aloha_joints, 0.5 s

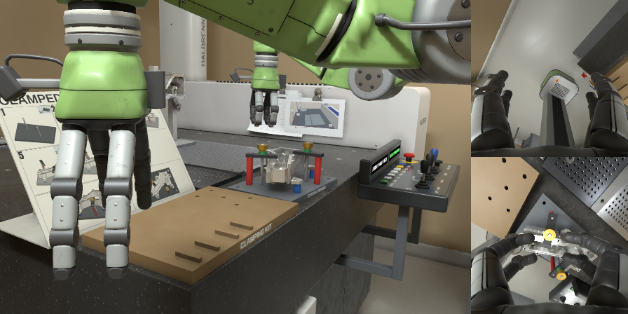R joints 15 14 32 74 106 165 151, 544 -316 1025, 3 2 -100, 49 -87 0, 40, tips 18 -28 131, 18 28 131, -18 28 131, -18 -28 131. L joints 31 -26 84 53 123 144 -149, 415 397 1024, 0 0 -100, 49 -87 0, 126, tips 18 74 147, 18 -74 147, -18 -74 147, -18 74 147. Torso joints 823. Base. Camera 174 664 1157, 40 -89 -20, -91 -42 2
[0.539, -0.447, 1.464, 0.924, 2.141, 2.521, -2.594, 1.00, 0.018, 0.074, 0.147, 0.018, -0.074, 0.147, -0.018, -0.074, 0.147, -0.018, 0.074, 0.147, 0.266, 0.243, 0.567, 1.284, 1.857, 2.881, 2.634, 0.32, 0.018, -0.028, 0.131, 0.018, 0.028, 0.131, -0.018, 0.028, 0.131, -0.018, -0.028, 0.131, 0.823, 0.000, 0.000, 0.000]

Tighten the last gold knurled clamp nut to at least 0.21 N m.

[0.539, -0.445, 1.463, 0.923, 2.141, 2.521, -2.593, 1.00, 0.018, 0.074, 0.147, 0.018, -0.074, 0.147, -0.018, -0.074, 0.147, -0.018, 0.074, 0.147, 0.253, 0.184, 0.789, 1.097, 1.829, 2.882, 2.634, 0.32, 0.018, -0.028, 0.131, 0.018, 0.028, 0.130, -0.018, 0.028, 0.131, -0.018, -0.028, 0.131, 0.823, 0.000, 0.000, 0.000]
